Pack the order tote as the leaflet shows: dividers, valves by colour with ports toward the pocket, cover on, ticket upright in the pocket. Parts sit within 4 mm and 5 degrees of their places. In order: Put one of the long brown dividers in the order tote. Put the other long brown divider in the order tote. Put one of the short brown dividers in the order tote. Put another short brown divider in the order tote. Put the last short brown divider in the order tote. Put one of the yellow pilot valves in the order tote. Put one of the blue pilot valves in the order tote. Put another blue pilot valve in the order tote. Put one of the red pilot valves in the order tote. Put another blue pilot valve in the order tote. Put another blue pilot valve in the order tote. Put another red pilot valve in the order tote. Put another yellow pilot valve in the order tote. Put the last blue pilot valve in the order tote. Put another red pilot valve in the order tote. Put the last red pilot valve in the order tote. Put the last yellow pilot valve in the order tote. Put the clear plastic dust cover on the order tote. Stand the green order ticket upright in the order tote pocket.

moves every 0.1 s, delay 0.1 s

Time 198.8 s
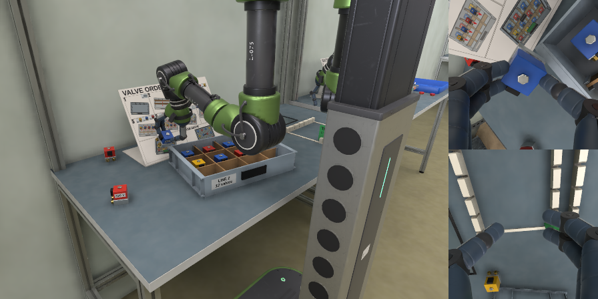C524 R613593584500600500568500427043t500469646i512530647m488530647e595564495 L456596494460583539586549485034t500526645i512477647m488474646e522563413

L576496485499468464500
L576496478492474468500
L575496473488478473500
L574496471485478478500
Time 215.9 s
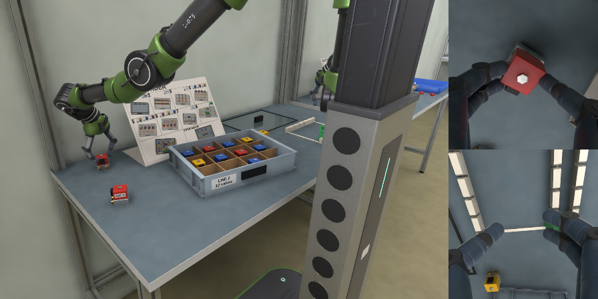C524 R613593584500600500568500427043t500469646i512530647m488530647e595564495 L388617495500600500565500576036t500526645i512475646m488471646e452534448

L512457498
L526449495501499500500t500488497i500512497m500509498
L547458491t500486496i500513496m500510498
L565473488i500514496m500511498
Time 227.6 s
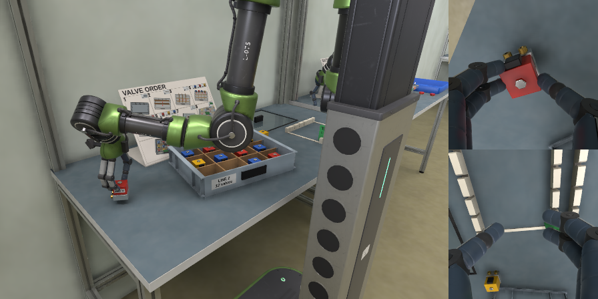C524 R612592584500600500568500427043t500469646i512530647m488530647e595564495 L424611439492600500538503593034t500524645i512472646m488474646e511564420

L521483484488545533500t500486496i500510498m500513497
L491489492483545529500t500484495i500512497m500514496
L462493500481545525500
L444493505480543520500m500515496
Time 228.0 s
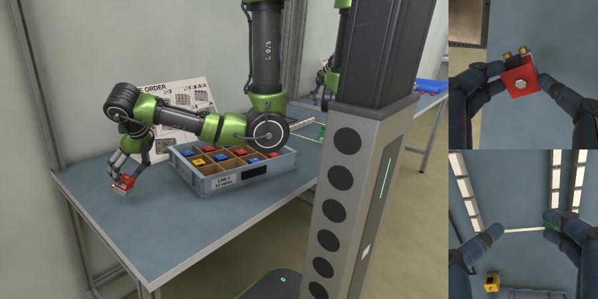C524 R613593584500600500568500427043t500469646i512530647m488530647e595564495 L428605434456590501572535560034t500524645i512473646m488474646e523563420

L444494505478543516500
L466493501475545512500
L493492497472548509500
L517492495470550506500
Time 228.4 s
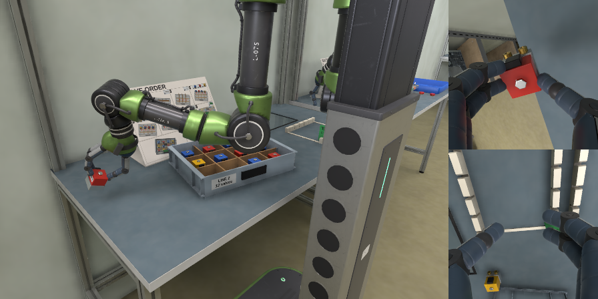C524 R612592584500600500568500427043t500469646i512530647m488530647e595564495 L411603436441581506581558505033t500524645i512473646m488474646e514564420

L529492495469551502500
L537492499469551498500
L543492503470551494500
L551493510471552491500
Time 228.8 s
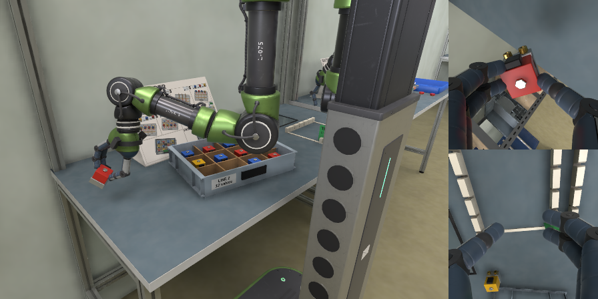C524 R613593584500600500568500427043t500469646i512530647m488530647e595564495 L421600435445583512562550439033t500524645i512473646m488474646e523563418

L557492516473552490500
L564492523475553489500
L568492526478554488500
L571492527480555488500
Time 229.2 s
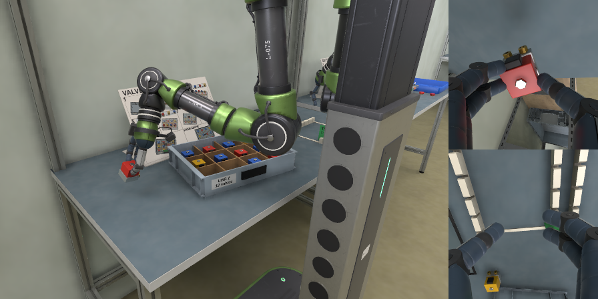C524 R613593584500600500568500427043t500469646i512530647m488530647e595564495 L441598441464592513514519403033t500524645i512473646m488474646e534561409

L573493524482554488500
L575494515484552489500
L574494508486550489500
L565494510487551490500
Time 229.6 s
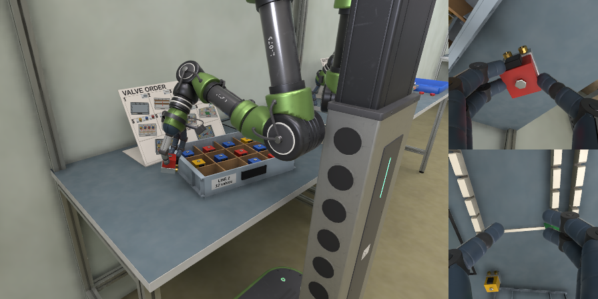C524 R613593584500600500568500427043t500469646i512530647m488530647e595564495 L467596448483598508453499412033t500524645i512473646m488474646e536556390

L552493520487553491500
L539495531489554493500
L529498537492551495500
L520505532496542497500
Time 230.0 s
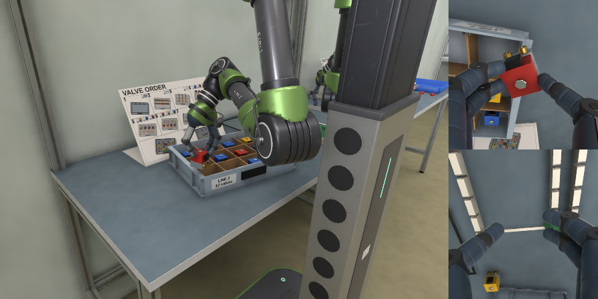C524 R613592583500600500568500427043t500469646i512530647m488530647e595564495 L484593455494600498410494456033t500524645i512473646m488474646e523555382

L513511523498532498500
L508510513500519499500
L504506505
L502502501501503499500
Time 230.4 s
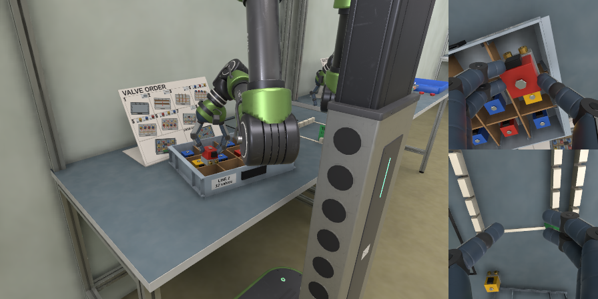C524 R613593584500600500568500427043t500469646i512530647m488530647e595564495 L489596463495600496401495491033t500524645i512473646m488474646e519555382

hold
hold
hold
L499504498501500500500
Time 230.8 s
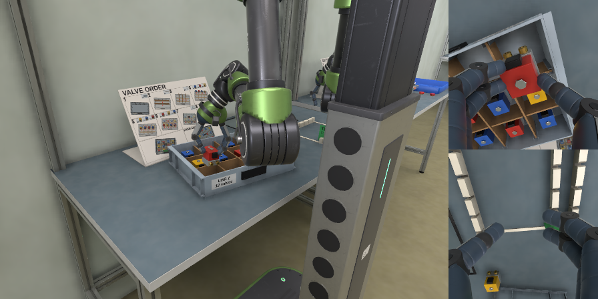C524 R613593584500600500568500427043t500469646i512530647m488530647e595564495 L489597463496600497400496492033t500524645i512473646m488474646e520555381

L498510497
L499521496
L499530498501500500500
L500537499
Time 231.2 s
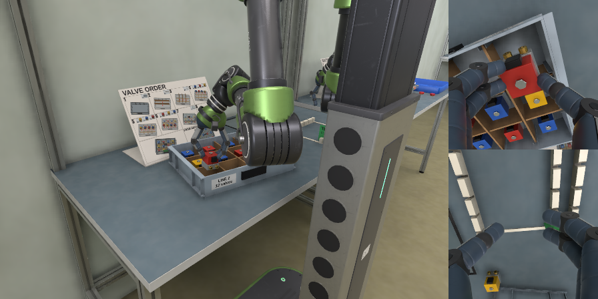C524 R613593584500600500568500427043t500469646i512530647m488530647e595564495 L488603462496600498400496492033t500524645i512473646m488474646e520554380

L500537499
L500530499
L500521499
L500512499
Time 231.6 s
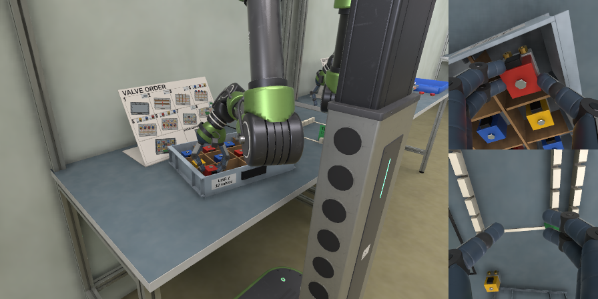C524 R613593584500600500568500427043t500469646i512530647m488530647e595564495 L488614462496600498400496492033t500524645i512473646m488474646e521554379

L501507500
Lt500485496m500516495
hold
L500499499
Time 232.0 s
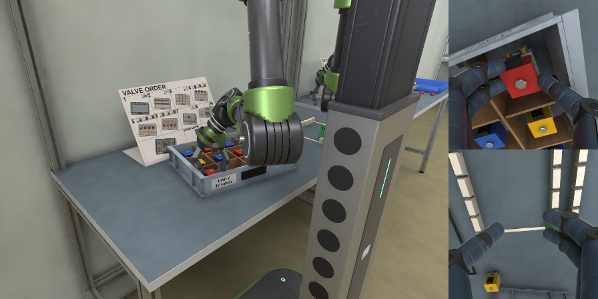C524 R613593584500600500568500427043t500469646i512530647m488530647e595564495 L488616462496600498400496492033t500524645i512473646m488474646e520554379

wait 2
Lt500492498i500505499m500508498
Lt500500499i500501500m500501500
L500498499t500501500i500498500m500498500
L500496500t500502500i500497500m500497500
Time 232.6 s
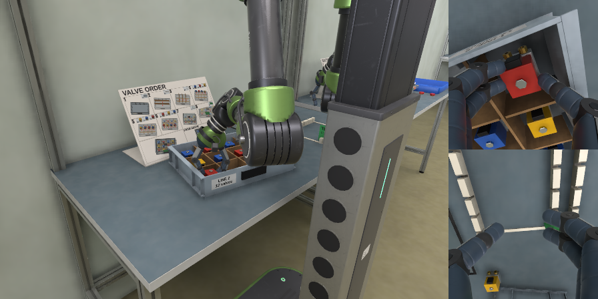C524 R613593584500600500568500427043t500469646i512530647m488530647e595564495 L488616462496600498400496492036t500526645i512472646m488473647e521554379

L500486500t500502500
L502475503
L510468517500502499500t500503500i500501500
L519469534500504499500
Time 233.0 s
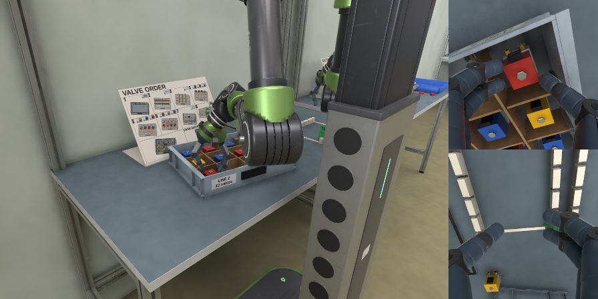C524 R613593584500600500568500427043t500469646i512530647m488530647e595564495 L489609464496600498400496493040t500528645i512470646m488471647e519555380

L527479550500506499500t500502500
L532490559500506499500
L534498563500507499500
L535500563500508499500
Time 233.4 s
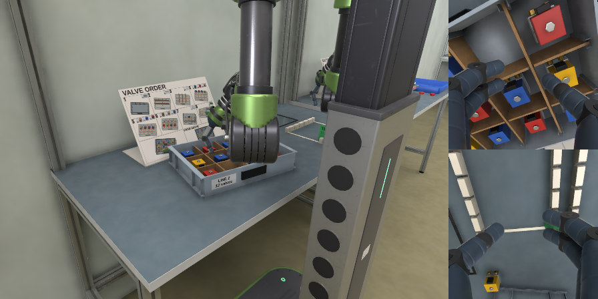C524 R613593584500600500568500427043t500469646i512530647m488530647e595564495 L499604482496600499400496500042t500530645i512471646m488471647e513561398

L535500563500508499500
L535500563500508498500
L535500563500508498500
L535500563501509498500
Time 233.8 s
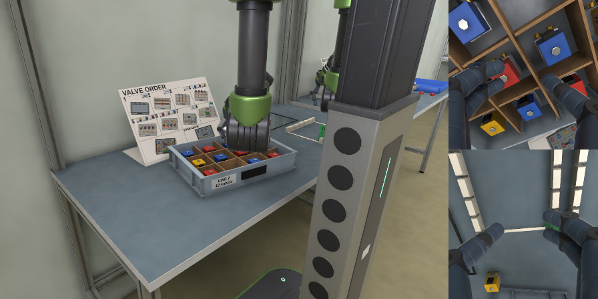C524 R613593584500600500568500427043t500469646i512530647m488530647e595564495 L512604505497600498401497510042t500530645i512471646m488471647e515564420

L535500562501509498500
L535500562501509499500
L534500562501509499500
L535500563501509499500
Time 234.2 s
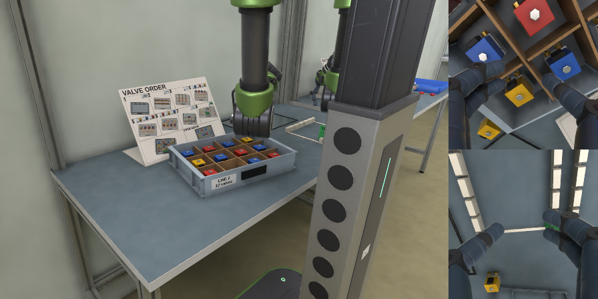C524 R613593584500600500568500427043t500469646i512530647m488530647e595564495 L524605527498600498402499520042t500530645i512471646m488471647e520561441

L534500562501508498500
L534499562501507499500
L533499559501506499500
L530499554501505499500
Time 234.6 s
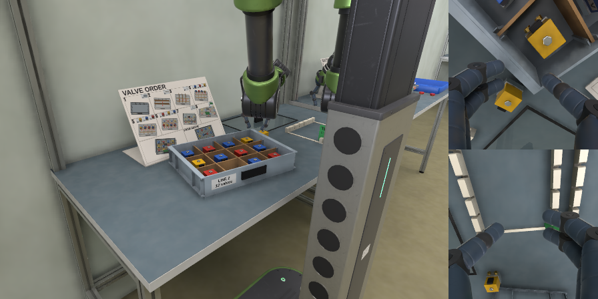C524 R613593584500600500568500427043t500469646i512530647m488530647e595564495 L536605548499600498404499529042t500530645i512471646m488471647e528553462

L525499543502504499500
L518499532502503499500
L510499518
hold
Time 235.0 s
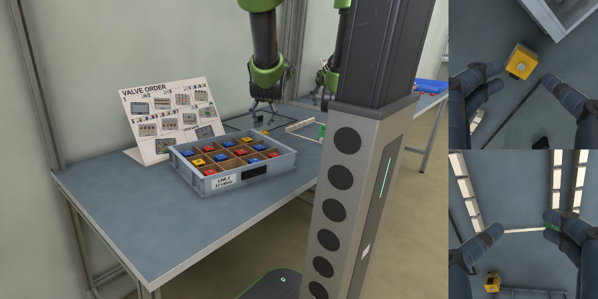C524 R613593584500600500568500427043t500469646i512530647m488530647e595564495 L543605561500600499406500533042t500530645i512471646m488471647e533545474

hold
hold
hold
L500500499
hold
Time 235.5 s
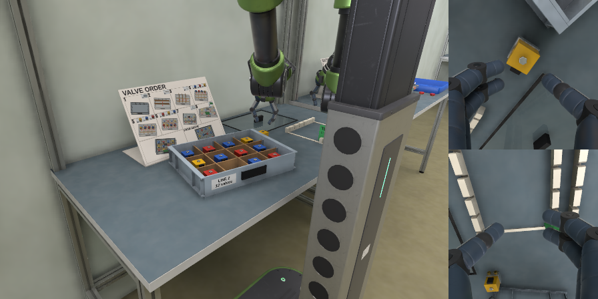C524 R613593584500600500568500427043t500469646i512530647m488530647e595564495 L544605562500600500406500533042t500530645i512471646m488471647e533545474

hold
L500505498t500506500i500494500m500494500
L500511497
L500517497
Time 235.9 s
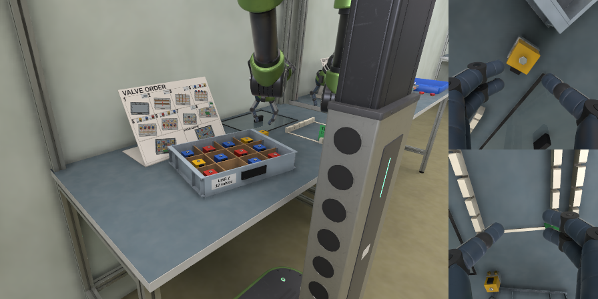C524 R613593584500600500568500427043t500469646i512530647m488530647e595564495 L544606562500600500406500533046t500532645i512469646m488469647e533545474

L500520498
L500522498
L500521498
L500518498500501500500
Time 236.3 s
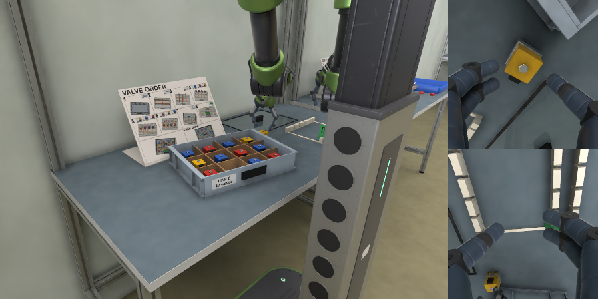C524 R613593584500600500568500427043t500469646i512530647m488530647e595564495 L544614562500600500406500533053t500536645i512466646m488466647e533544475

L500513499
L500507499
hold
hold
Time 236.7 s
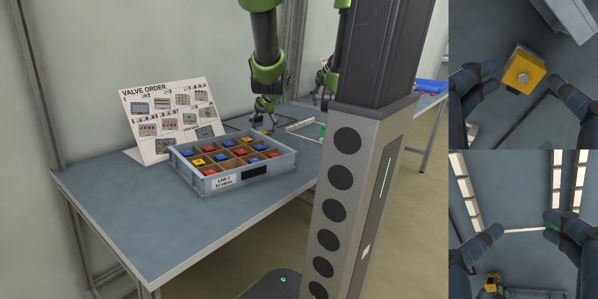C524 R613593584500600500568500427043t500469646i512530647m488530647e595564495 L544618562500600500406500534053t500536645i512465646m488465647e533544476

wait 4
L499499498
hold
hold
hold
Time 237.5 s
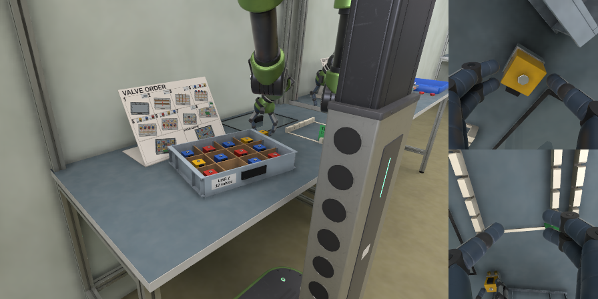C524 R613593584500600500568500427043t500469646i512530647m488530647e595564495 L543618561500600500406500534053t500536645i512465646m488465647e533544475

Lt500496500i500504500m500504500
Lt500495500i500505500m500505500
Lt500495500
Lt500495500i500505500m500505500
Lt500495500i500505500m500499500
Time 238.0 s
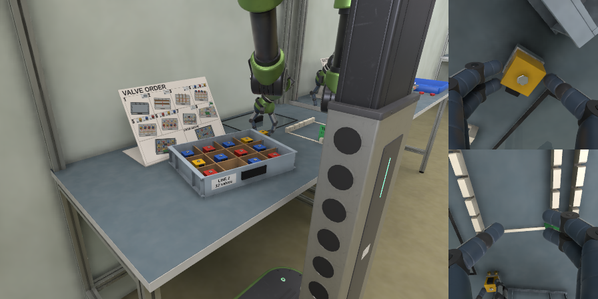C524 R613593584500600500568500427043t500469646i512530647m488530647e595564495 L544618561500600500406500534045t500531645i512470646m488469647e533544475

Lt500495500i500505500m500499500
Lt500501500i500505500
Lt500501500i500505500
Li500505500
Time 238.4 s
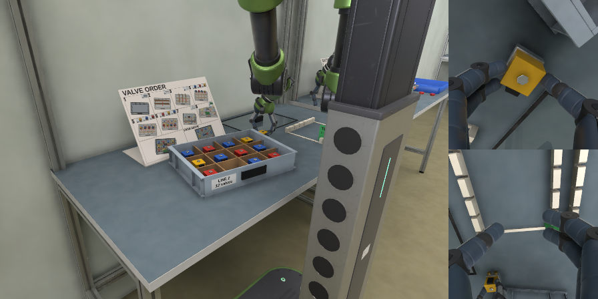C524 R613593584500600500568500427043t500469646i512530647m488530647e595564495 L543618561500600500406500534041t500529646i512475646m488468647e533544475

Lt500496499i500502499m500503499
Lt500489497i500506498m500508498
L500499499t500484496i500509497m500511498
L500497499t500488497i500508498m500508499
L500486498500498500500i500509498m500508499
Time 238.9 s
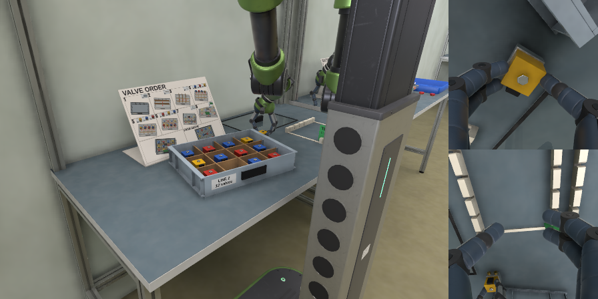C524 R613593584500600500568500427043t500469646i512530647m488530647e595564495 L543618561500600500406500534036t500526645i512476646m488470646e533544475

L501473495500494500500
L505462482501479500500m500509498
L510458468504463498500t500489497i500510497
L516467464512454492500t500488497i500512497m500511498
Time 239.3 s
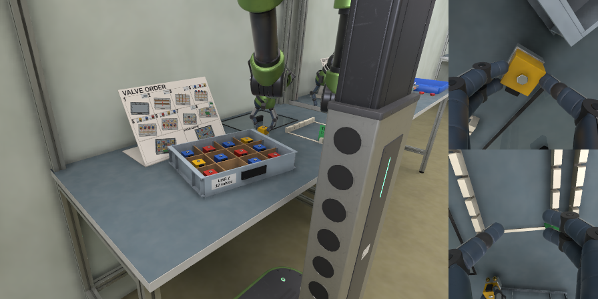C524 R613593584500600500568500427043t500469646i512530647m488530647e595564495 L544609559500600501402500520036t500526645i512476646m488470646e533546472

L520478471521453486500t500486496i500513496m500512497
L524489496523453482500t500485495
L527493518521452478500
L526495523516451474500i500513496
